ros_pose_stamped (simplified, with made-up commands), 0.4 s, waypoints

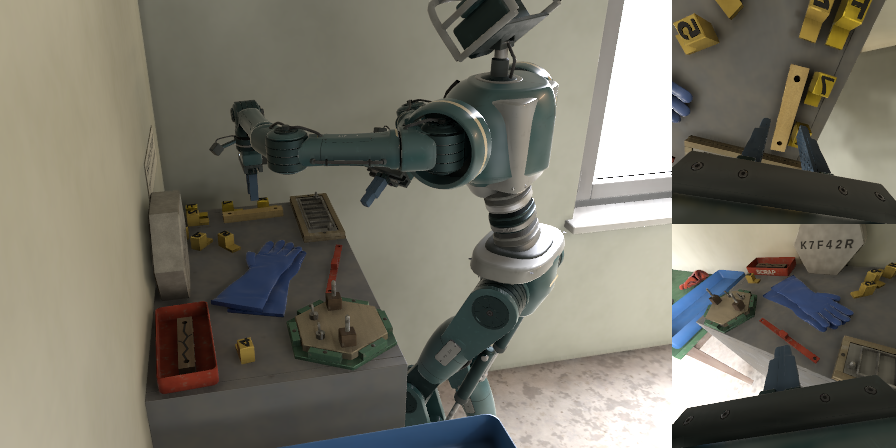R 229 220 128, 13 82 -56, 99 -15 0, 0. L 567 233 74, -1 0 -100, 76 -65 -1, 38. Base. Camera -478 1353 716, 52 -74 -44, -82 -57 -1
right_pose: {position: {x: 0.2289, y: 0.2200, z: 0.1277}, orientation: {x: -0.671, y: -0.576, z: -0.356, w: 0.302}}
right_gripper: {position: 0.0000}
left_pose: {position: {x: 0.5672, y: 0.2328, z: 0.0735}, orientation: {x: -0.907, y: -0.421, z: 0.006, w: 0.002}}
left_gripper: {position: 0.0379}
base: {forward: 0.0000, left: 0.0000, turn_left: 0.000}

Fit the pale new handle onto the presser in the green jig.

right_pose: {position: {x: 0.2288, y: 0.2202, z: 0.1275}, orientation: {x: -0.671, y: -0.576, z: -0.356, w: 0.302}}
left_pose: {position: {x: 0.5680, y: 0.2328, z: 0.0542}, orientation: {x: -0.907, y: -0.421, z: 0.002, w: 0.001}}
